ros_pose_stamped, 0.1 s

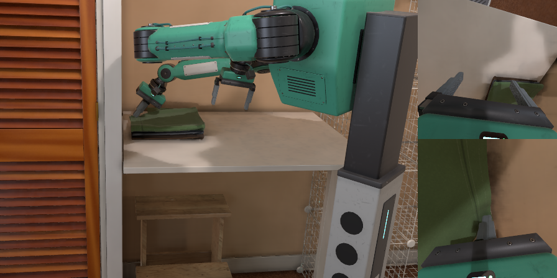R 845 -10 54, 43 38 -82, 50 65 57, 0. L 442 -82 170, 20 2 -98, 63 76 15, 110. Base. Camera -573 1282 620, 59 -74 -33, -77 -64 5
right_pose: {position: {x: 0.8454, y: -0.0099, z: 0.0542}, orientation: {x: 0.324, y: 0.896, z: 0.266, w: 0.145}}
right_gripper: {position: 0.0000}
left_pose: {position: {x: 0.4418, y: -0.0816, z: 0.1703}, orientation: {x: 0.340, y: 0.935, z: 0.046, w: 0.092}}
left_gripper: {position: 0.1100}
base: {forward: 0.0000, left: 0.0000, turn_left: 0.000}

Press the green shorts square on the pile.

right_pose: {position: {x: 0.8452, y: -0.0092, z: 0.0566}, orientation: {x: 0.323, y: 0.897, z: 0.266, w: 0.145}}
right_gripper: {position: 0.0037}
left_pose: {position: {x: 0.4421, y: -0.0816, z: 0.1703}, orientation: {x: 0.341, y: 0.935, z: 0.046, w: 0.091}}
